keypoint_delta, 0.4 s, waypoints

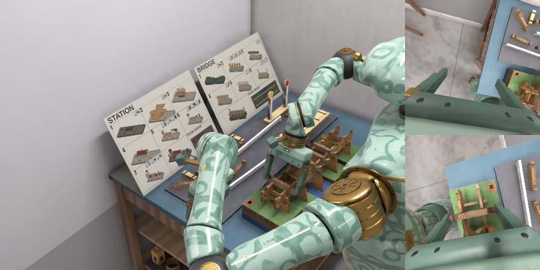R 182 902 995, -24 94 -25, -73 0 68, 98. L -32 833 833, -15 98 14, 66 0 75, 110. Base. Camera 1037, -3 59 81, 100 5 0

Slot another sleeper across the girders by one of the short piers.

R500500500508501493491501509 L500500500 B500500500
